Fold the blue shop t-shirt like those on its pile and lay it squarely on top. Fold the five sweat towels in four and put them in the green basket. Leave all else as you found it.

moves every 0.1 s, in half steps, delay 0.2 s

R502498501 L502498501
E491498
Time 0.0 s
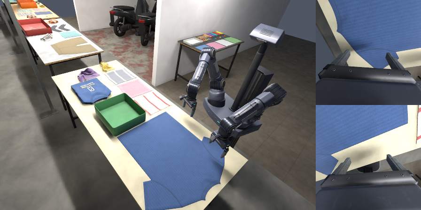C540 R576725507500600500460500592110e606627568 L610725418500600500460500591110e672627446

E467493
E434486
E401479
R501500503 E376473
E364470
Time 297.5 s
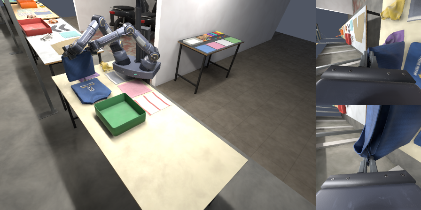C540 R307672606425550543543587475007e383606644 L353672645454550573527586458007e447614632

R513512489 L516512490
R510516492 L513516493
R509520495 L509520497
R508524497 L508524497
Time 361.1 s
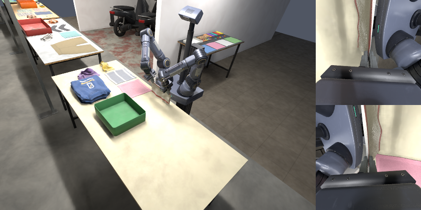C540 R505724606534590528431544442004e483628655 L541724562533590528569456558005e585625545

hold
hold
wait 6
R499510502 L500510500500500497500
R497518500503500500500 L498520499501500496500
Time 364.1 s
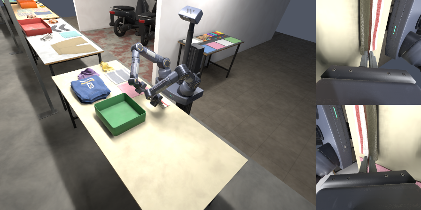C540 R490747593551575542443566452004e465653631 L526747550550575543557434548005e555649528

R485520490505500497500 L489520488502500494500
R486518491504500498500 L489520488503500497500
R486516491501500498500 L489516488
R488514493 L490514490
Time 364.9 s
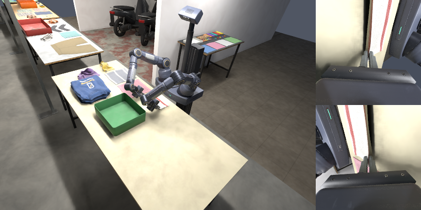C540 R485753589554571545446571454004e462664624 L521753546554571546554429545005e548659525

R502496504502500501510 L504498501500500500510
R503494505502500501516 L506496502500500500516
R506494505 L507494504
R506494505500500500517 L506494505498500499514
R505494504 L503494505
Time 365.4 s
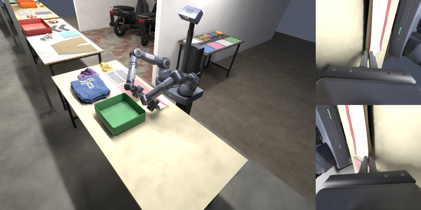C540 R485753589554571545446571455004e462663624 L521753546554571546554430545005e548659525

R505496504
L503498503
hold
hold
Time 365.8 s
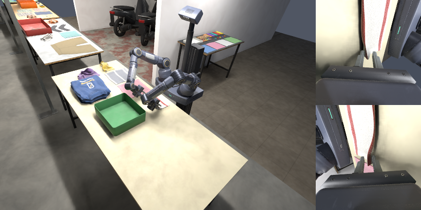C540 R486752590554571545445571455023e462662625 L522752546554571545554429546025e548658526

hold
R492492494 L492492494
R483484486 L483484486
R478480482 L478480482
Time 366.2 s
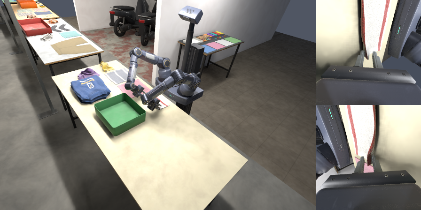C540 R486752590554571545446571455023e462662625 L522752546554571545554429546025e548658526

R478478482499500502500 L478480482499500502500
R486478489494500508500 L486480489494500508500
R495478496489500514503 L495478496489500514503
R502478501486500517500 L500476503486500517500
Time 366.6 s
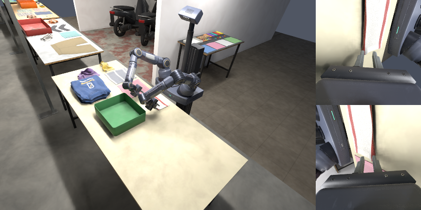C540 R481748586554572545445570454023e463663624 L517748542553572545555430546025e547658526

R502478501485500519500 L502476501486500517500
R500478500485500519500 L500476500485500519500
R500476500485500519500 L500478500485500519500
R500476500486500517500 L500478500486500517500
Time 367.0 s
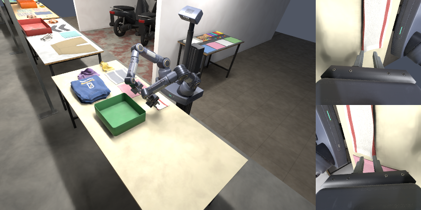C540 R481744585544582536437557447026e465654629 L517743542544582537562443553028e553650529

R499476502486500517503 L500476500486500517500
R499480502487500515500 L500478500486500517503
R500480500487500515500 L500480500487500515500
R501480498489500514500 L500482500489500514500
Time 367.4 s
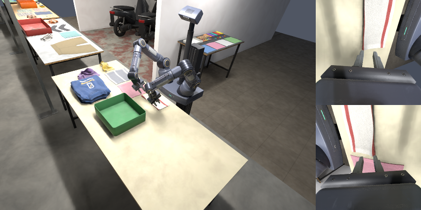C540 R480739585533590527431543442029e470645635 L517739542533590528569457558028e560641532

R500482500490500512500 L500482500490502512500
R502490501494500508500 L500488500494500508500
R502496501
hold
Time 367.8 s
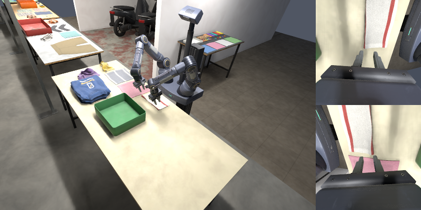C540 R480735585524595520427531439029e474639640 L517735542524595520573469561031e566635536

hold
hold
hold
R511502499500514503503 L513496497497500503500
R522506495501528506505 L525492492496500505503
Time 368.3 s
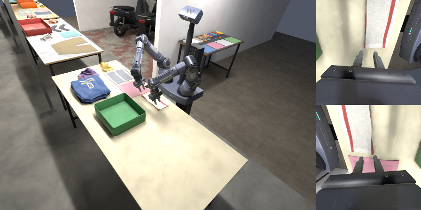C540 R480735585524595520427531439029e474638640 L516735542524595520573469561031e567635536

R529506493501536508500 L532490490495500506500
R528506492501536508507 L530492489495500506500
R528508492501536508500e510492498 L529492490496500505500
R526508493501534508500 L526492490496500505504
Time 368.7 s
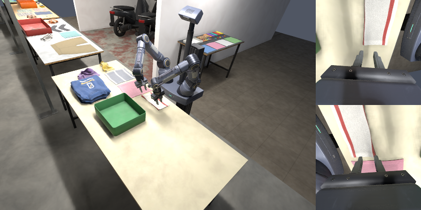C540 R485737584523596515415528455036e476637640 L521734540520596517574474562031e572632537

R526508493501534508500 L529490490496500505500
R526506493499534507504 L530490489495500506500
R526506493499534507500 L527492489495500506500
R526506493501536508500 L529492490495502506503
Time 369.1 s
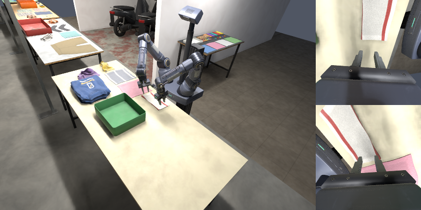C540 R490738582520597510405522478040e479635639 L527732537517598514574478563035e579629539

R526506493501534508500 L529490490496500505500
R526508493499534507505 L529490490496500505500
R526508493499536507500 L529490490495500506500
R525506495501536508500 L529492490495500506500
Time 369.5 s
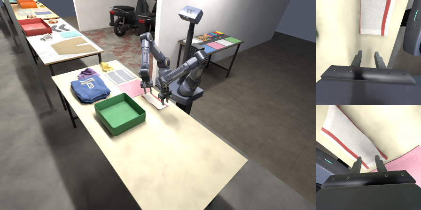C540 R495740581517598506401517501040e484632637 L532731535513599511575483563038e586626542

R526506493501534508500 L529490490496500505500
R525506495499534507504 L527490489496500505503
R525508495499534507500 L527490489493500505500
R525506495501534508500 L528492492493500505504
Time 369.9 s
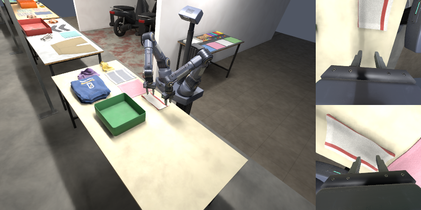C540 R501742579512599502405511529049e489630634 L539729532509599508576489564038e593624545

R525506495502534507500 L528492492496500505500
R525506495499536507504 L529492490496500505500
R525508495499536507500 L527490489495500506500
R525508495501534508500 L529490490495500506503
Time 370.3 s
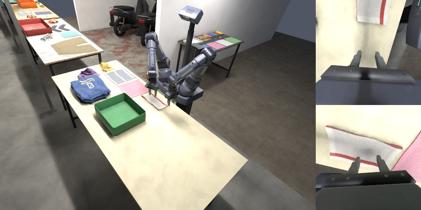C540 R506743577507600500415506553053e496628630 L545727530505600504576494564042e600622549

R525508495501534508500 L529490490496500505500
R524506496499532507500 L525492492496500505500
R514502499500520503500 L517494496
R504500501500508500503
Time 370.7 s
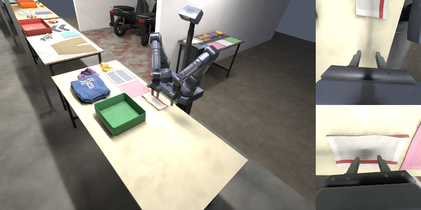C540 R511745576501600500429501570053e504626626 L550726528501600501577498564045e606620555

hold
hold
L500498503
hold
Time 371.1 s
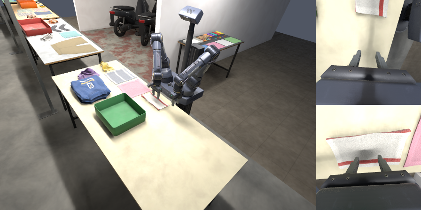C540 R512746575500600500436500577056e507626624 L552725527500600500576500564045e608620556

hold
R500506503
R500514503
R500520503
R499522502
R499524502
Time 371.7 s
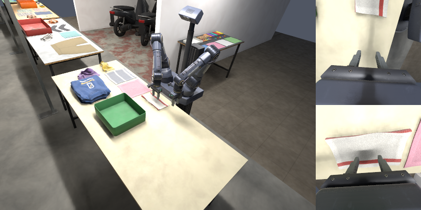C540 R512747575500600500436500577056e507627623 L552725527500600500576500564045e608620556

R500524503
R500522503
R500518503
R500516500
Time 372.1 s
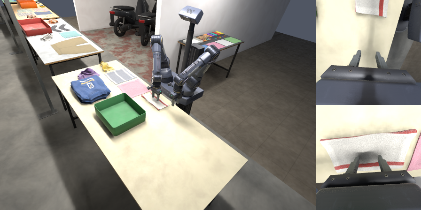C540 R512752575500600500436500577056e507629619 L552725527500600500576500564045e608620556

R502514501
R499510502
R500508503500500500497
R500510503
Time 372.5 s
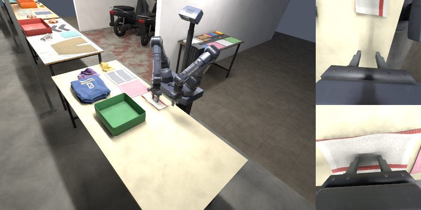C540 R512756575500600500436500577056e507631616 L552725527500600500576500564045e608620556

R500510503
R500510503
hold
hold
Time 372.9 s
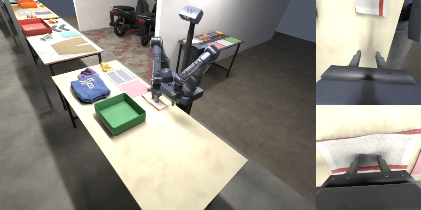C540 R512757575500600500436500577054e507631616 L552725527500600500577500564045e608620556

hold
hold
R500510503500500500497
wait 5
R499510504500500500496
hold
